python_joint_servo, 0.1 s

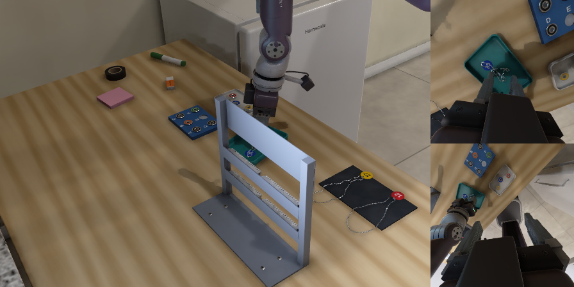R joints -32 26 29 88 0 38 32, 413 27 291, 0 0 -100, 0 -100 0, 94. L joints 0 57 43 79 0 -8 0, 426 192 39, 17 0 -99, 1 -100 0, 36. Torso joints 840. Camera 396 1153 696, 11 -81 -58, -99 -9 -7
right.servo_j([-0.550, 0.454, 0.503, 1.529, -0.001, 0.656, 0.550])
right.gripper.move(0.094)
left.servo_j([0.007, 0.989, 0.751, 1.373, -0.008, -0.145, 0.007])
left.gripper.move(0.036)
torso.move(0.840)

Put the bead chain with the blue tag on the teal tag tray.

right.servo_j([-0.551, 0.453, 0.504, 1.530, -0.001, 0.656, 0.551])
left.servo_j([0.005, 0.873, 0.764, 1.466, -0.005, -0.134, 0.007])
